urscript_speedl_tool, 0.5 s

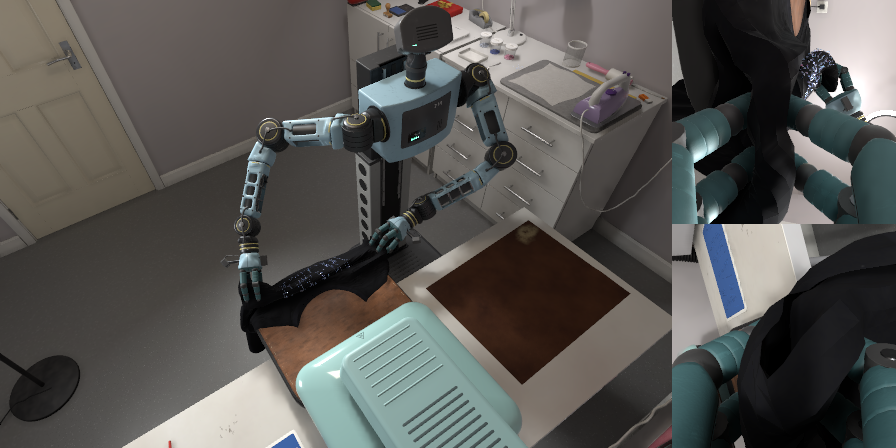R -342 1124 722, 7 54 -84, -4 84 54, 1, tips 18 -5 132, 19 12 132, -19 10 132, -19 -6 132. L 49 1140 911, -80 20 -57, -16 -98 -12, 0, tips 18 0 128, 19 -16 129, -19 -18 130, -19 0 128. Camera 1991, -6 74 67, 100 7 0

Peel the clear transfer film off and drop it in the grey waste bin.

speedl(in_tool([0.000, -0.115, -0.074, 0.01, -0.07, -0.04]), a=5) # right
rq_move(255) # right
set_thumb([0.000, 0.000, 0.000]) # right
set_index([0.000, 0.000, 0.000]) # right
set_middle([0.000, 0.000, 0.000]) # right
set_ring([0.000, 0.000, 0.000]) # right
speedl(in_tool([0.006, 0.125, -0.025, -0.02, -0.01, 0.01]), a=5) # left
rq_move(255) # left
set_thumb([0.000, 0.000, 0.000]) # left
set_index([0.000, 0.000, 0.000]) # left
set_middle([0.000, 0.000, 0.000]) # left
set_ring([0.000, 0.000, 0.000]) # left
